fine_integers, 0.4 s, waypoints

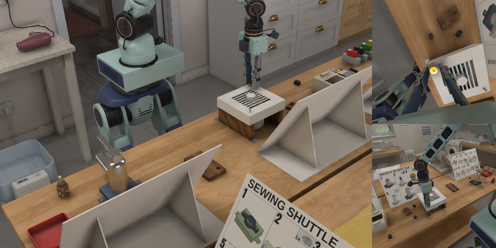R 359 281 128, 0 0 -100, 99 -11 0, 32. Base. Camera 1465 -778 921, -70 48 -54, 59 81 -5
35909,28140,12782,23389,20959,-45,3246,0,0,0

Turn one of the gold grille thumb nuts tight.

35846,28131,12729,16572,26650,-40,50,-36,-3,1
